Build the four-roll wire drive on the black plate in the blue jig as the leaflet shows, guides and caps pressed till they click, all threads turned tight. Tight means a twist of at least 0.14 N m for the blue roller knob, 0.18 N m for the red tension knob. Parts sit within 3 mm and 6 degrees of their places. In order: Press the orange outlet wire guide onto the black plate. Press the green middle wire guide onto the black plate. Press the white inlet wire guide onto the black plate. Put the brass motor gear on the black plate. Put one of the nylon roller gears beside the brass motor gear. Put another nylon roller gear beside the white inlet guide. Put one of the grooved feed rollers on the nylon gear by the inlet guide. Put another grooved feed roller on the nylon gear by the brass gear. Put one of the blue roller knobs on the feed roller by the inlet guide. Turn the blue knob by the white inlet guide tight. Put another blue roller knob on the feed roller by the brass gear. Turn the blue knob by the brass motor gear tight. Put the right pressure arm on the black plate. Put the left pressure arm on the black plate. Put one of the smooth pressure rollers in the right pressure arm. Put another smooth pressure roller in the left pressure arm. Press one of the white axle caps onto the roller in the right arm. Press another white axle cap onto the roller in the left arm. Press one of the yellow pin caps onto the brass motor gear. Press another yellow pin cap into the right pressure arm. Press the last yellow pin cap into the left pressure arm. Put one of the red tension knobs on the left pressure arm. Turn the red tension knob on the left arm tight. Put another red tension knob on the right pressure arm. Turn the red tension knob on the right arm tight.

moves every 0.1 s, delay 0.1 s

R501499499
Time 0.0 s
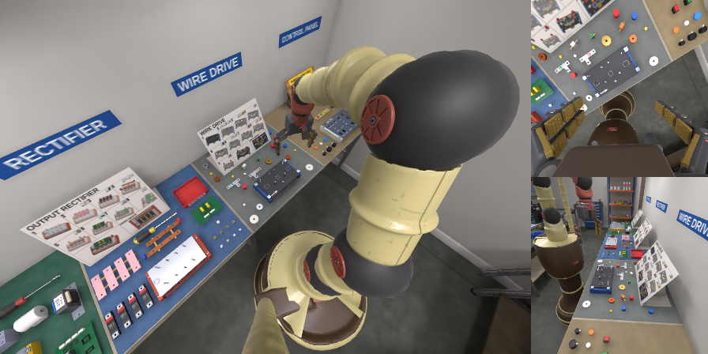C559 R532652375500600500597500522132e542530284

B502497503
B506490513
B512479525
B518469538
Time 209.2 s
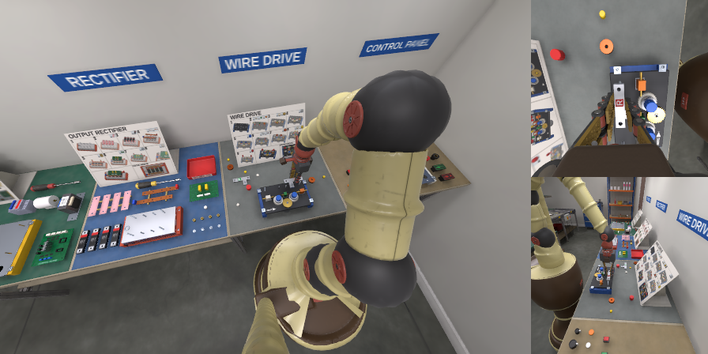C559 R539691360499600500520500402019e543539295

R500503499
R500501499
hold
R501499499
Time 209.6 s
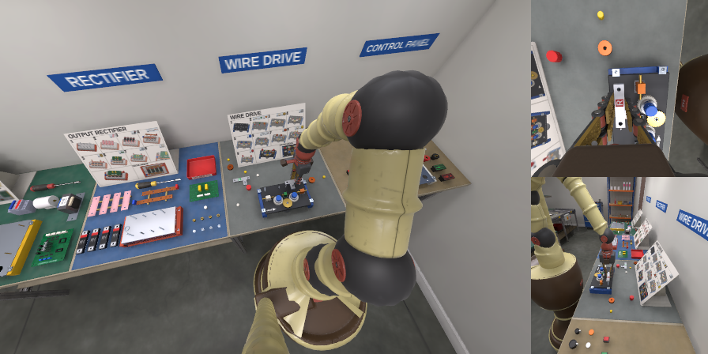C559 R540693360500600500521500402019e543540296

hold
hold
hold
R500500500500499500500
R499502500
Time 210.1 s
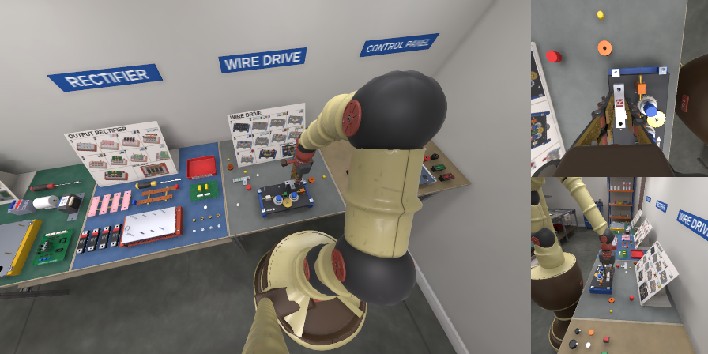C559 R540693360500600500521500402019e543540296

R499504500
R500504499
R501504499
R501503499
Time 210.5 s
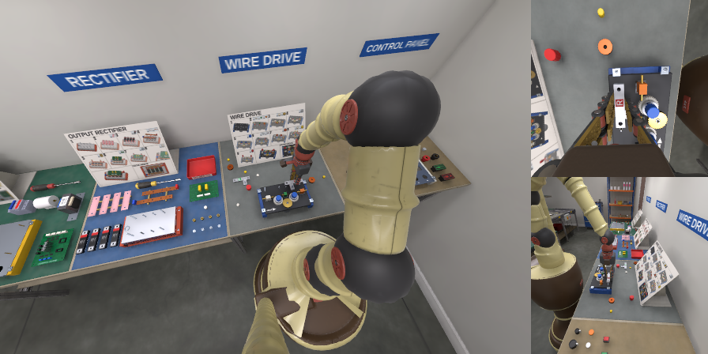C559 R540695360500600500521500402019e543541298

R501504499
R500504499
R500504499
R501503499
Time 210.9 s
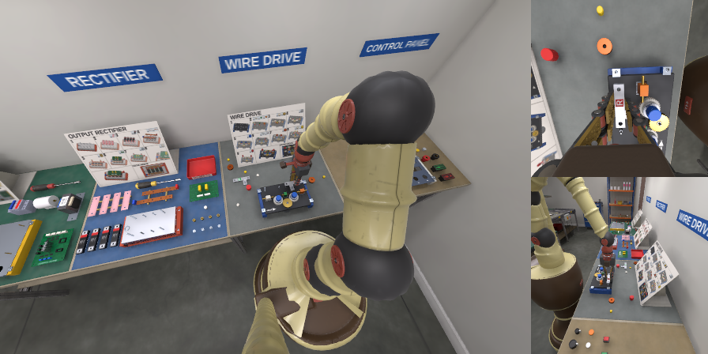C559 R540697360500600500521500402019e543542300

R501503499
R501503499
R500502499
R500501499
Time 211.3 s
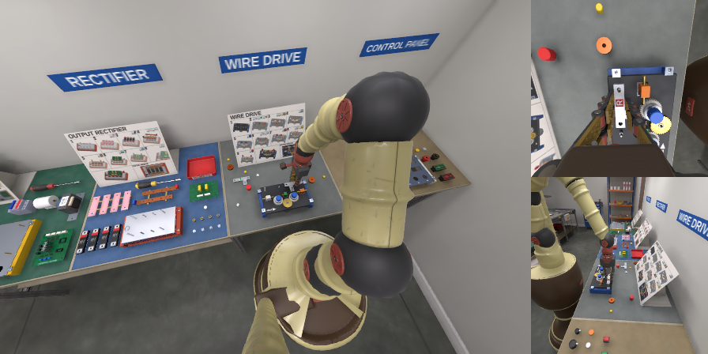C559 R540699360500600500521500402019e543543301

hold
R501499500
hold
hold
R501499499
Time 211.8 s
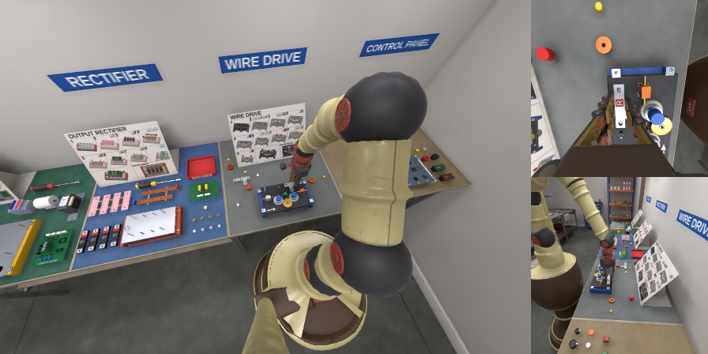C559 R540700360500600500521500402019e543543302

hold
R500499499
hold
R500499499
R501500499
R501501499
R501501499
R500501500
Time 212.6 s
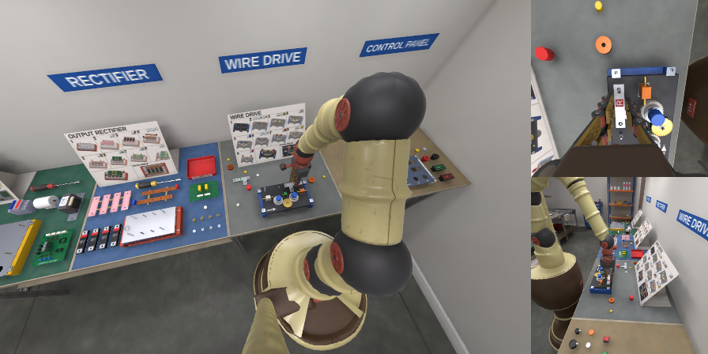C559 R540701360500600500521500402019e543544302

R500502499
R500502499
R501502500
hold
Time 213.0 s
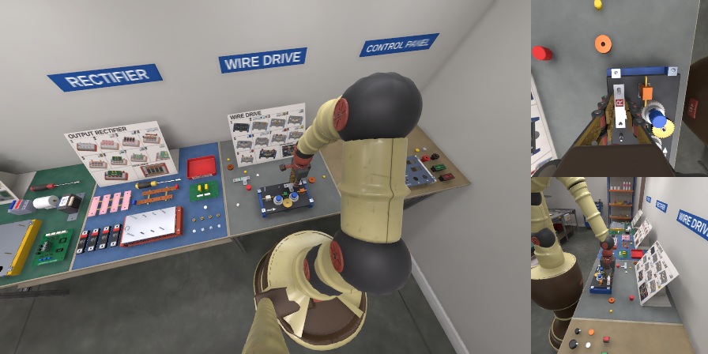C559 R540702360500600500521500402019e542544303

hold
hold
R500499499501500500510
R500499499501500500507
hold
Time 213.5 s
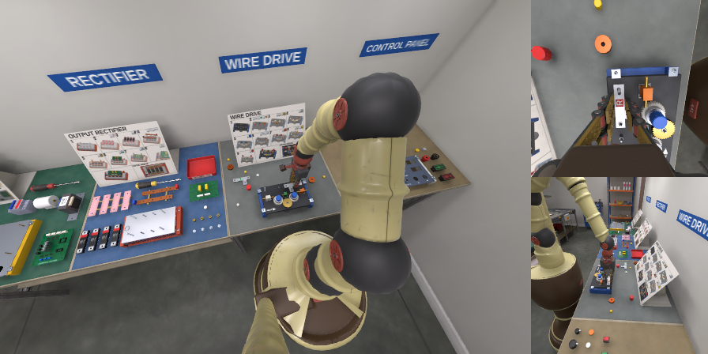C559 R540703360500600500522500402019e542545304

hold
hold
R501500498
R499495499
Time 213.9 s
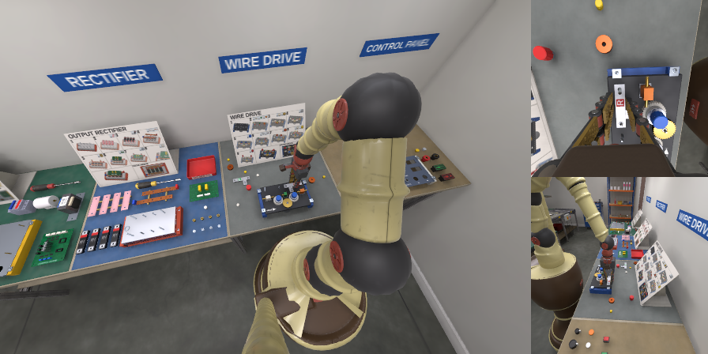C559 R540702360500600501522501402026e542544303

R496486499
R486481502
R470483505
R455489508
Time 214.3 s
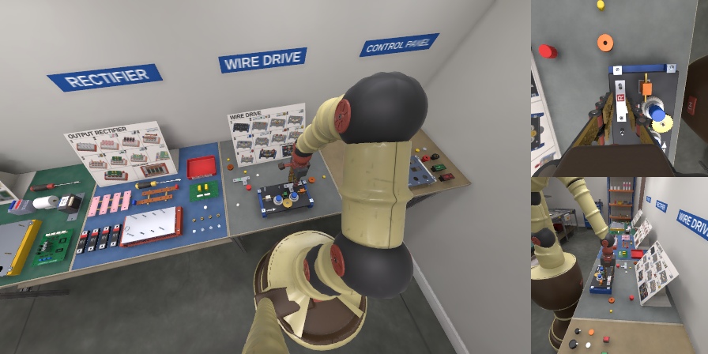C559 R537698361500600501521501402026e541542300

R447495509
R444500510
R444503510
R445504509
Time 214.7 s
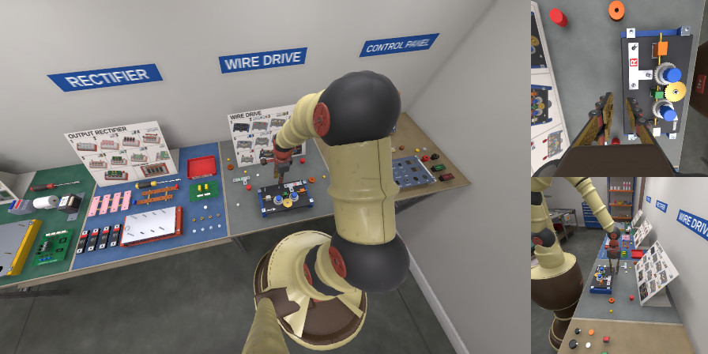C559 R517696365501600501522500402026e533543302

R445506509
R445507510
R446509510
R449510509
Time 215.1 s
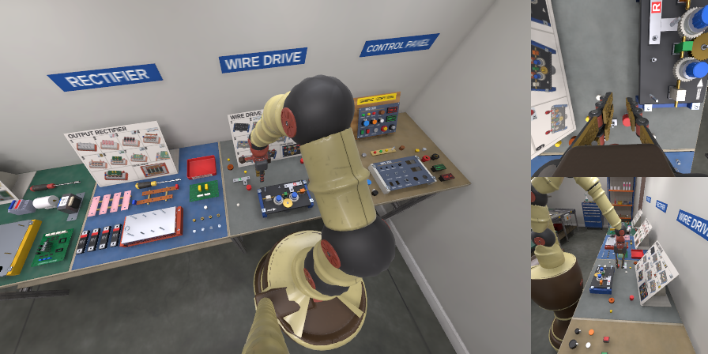C559 R493699369501600500521500402026e521548308

R453510508500499501500
R460510507
R469509506
R479508504
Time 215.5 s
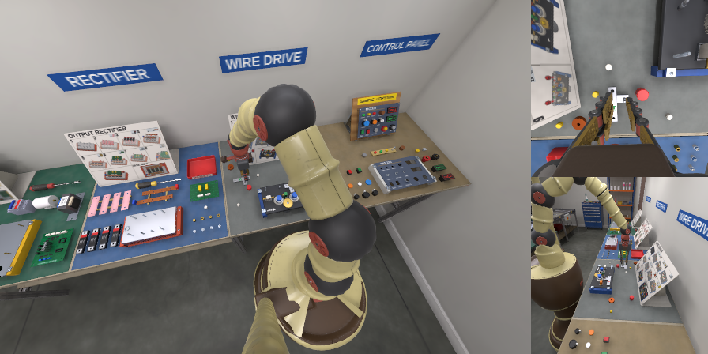C559 R474704373501600500522500403026e510555313

R488506502
R495504500
hold
hold
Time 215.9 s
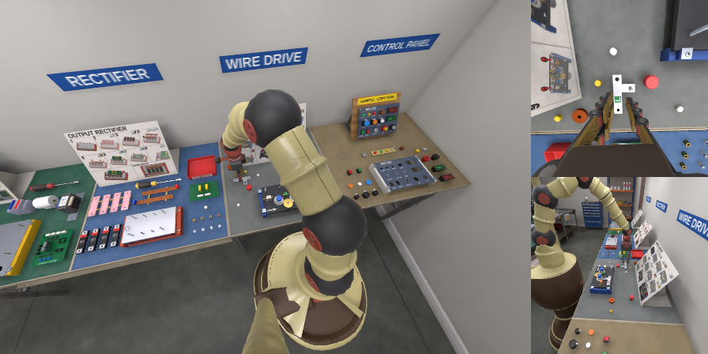C559 R467707374501600500522500403026e506558315

hold
R501498500500500501508
hold
hold
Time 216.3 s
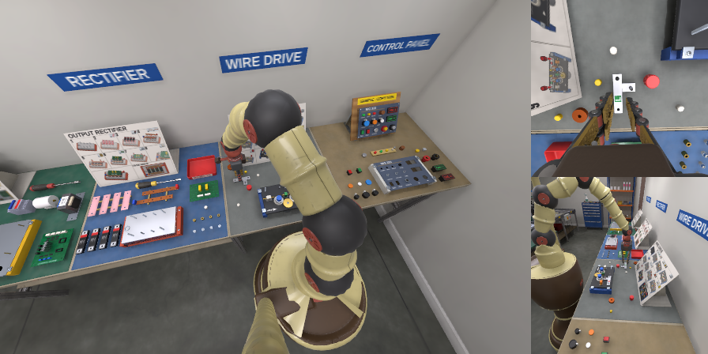C559 R467707374500600500522500403026e506558316

hold
hold
hold
R500502500
R499509502500501500500
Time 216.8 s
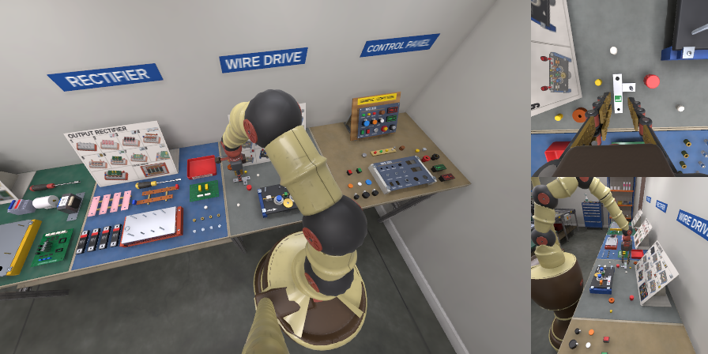C559 R467707374500600500522500403034e506558316

R499515502
R500516501
R501512500
R501507499
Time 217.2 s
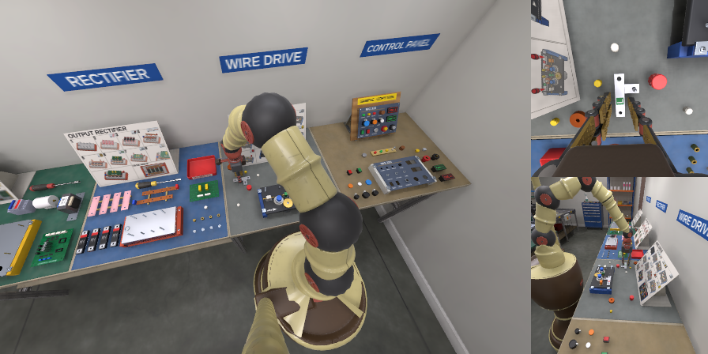C559 R466713375500600500522500402034e504562318

R501503499
hold
hold
R501500499500500500490
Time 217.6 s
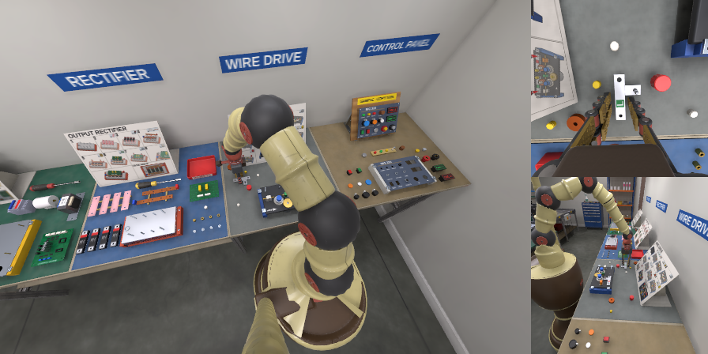C559 R466715375500600500522500402034e503564320

R501500499500500500490
R501500499500500500490
hold
hold
R501500499500500501490
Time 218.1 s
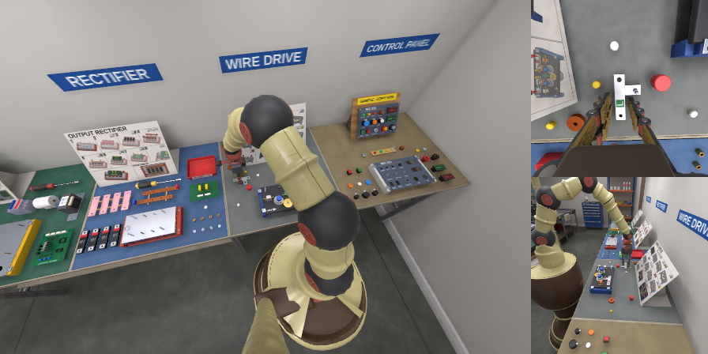C559 R466715375500600500521500402029e503564320

R501499499500500501485
hold
hold
hold
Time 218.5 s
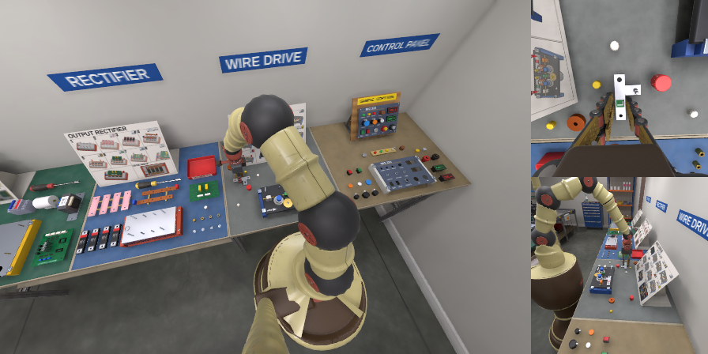C559 R466715375499600500521500402022e503564320

hold
hold
hold
hold
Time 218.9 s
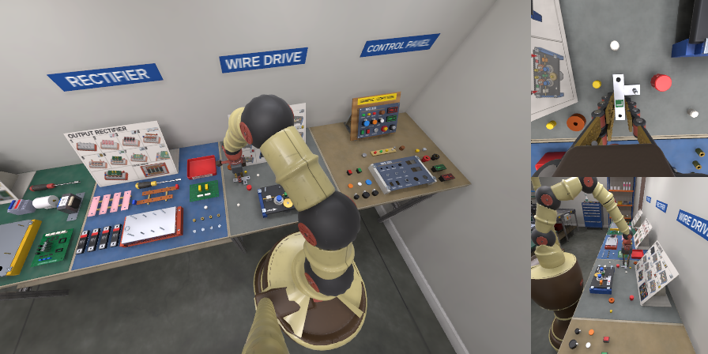C559 R466715375499600500522500402019e504564319

hold
hold
R502485499
R504470498
R511458494
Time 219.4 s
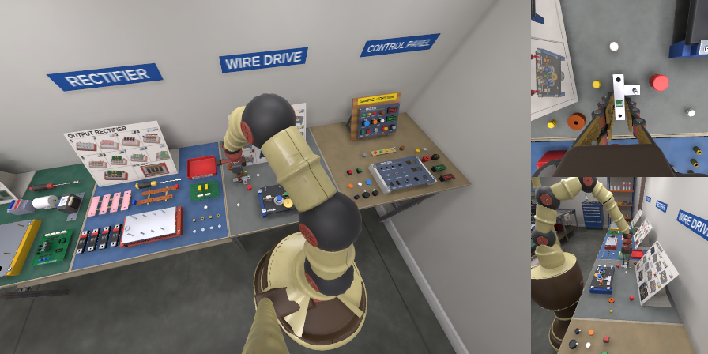C559 R467712375499600500521500402019e504562318

R521458488
R532462484
R540468480
R545476477
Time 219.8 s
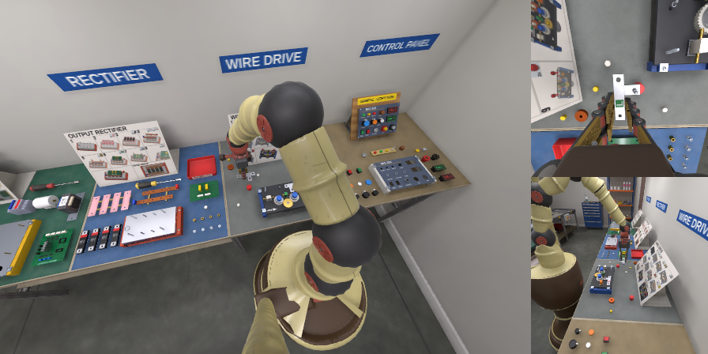C559 R476696370499600501521501402019e513551309

R547482476
R548488475
R546492476499501498500
R541496479
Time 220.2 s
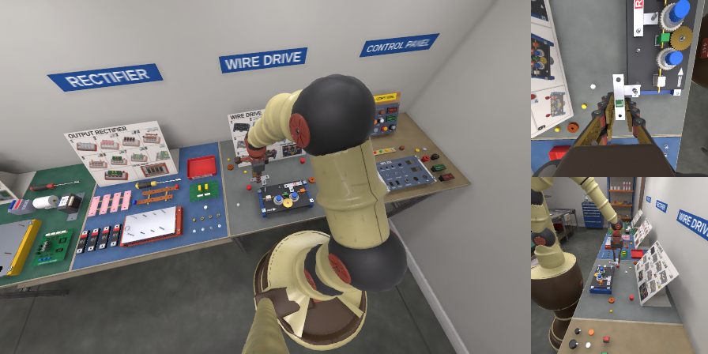C559 R495690360498600501521501402019e525542298

R534499483
R525503488
R517506491
R509506495
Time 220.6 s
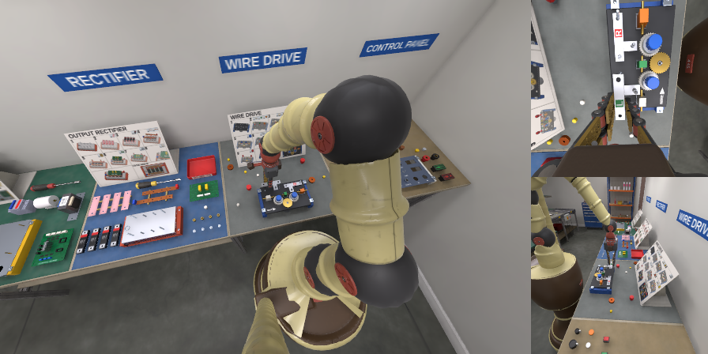C559 R507690354500600500520500402019e531539292

R504505498
R502503499
R501501499
hold
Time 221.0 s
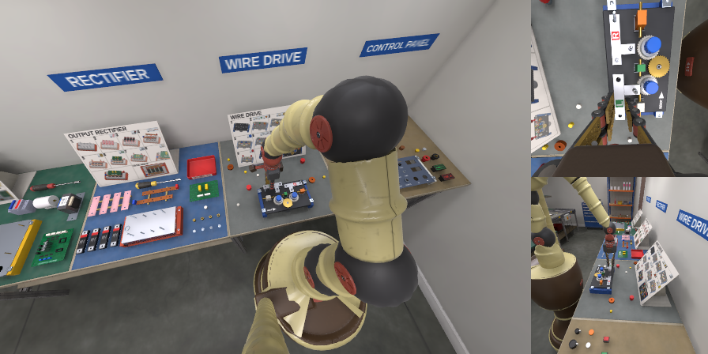C559 R508693353500600500521500402019e531540293

hold
R501499500
R501502501
R501504501500499500500
R501504500
